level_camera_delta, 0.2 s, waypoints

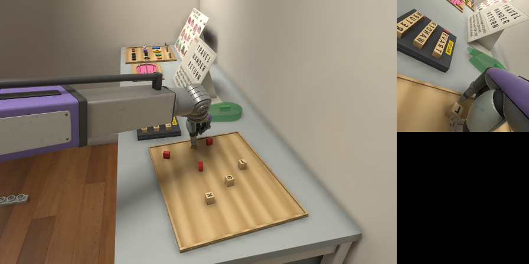R -10 520 787, 0 100 0, 9 0 100, 11, tips 15 27 122, 15 70 123, 6 36 87, -9 32 79, -18 32 70. Base. Camera 1385, 1 53 85, 100 -1 0

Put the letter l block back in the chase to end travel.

R500508500500502500495t500504500i500497500m500500500r500499499l500500500 B500500500
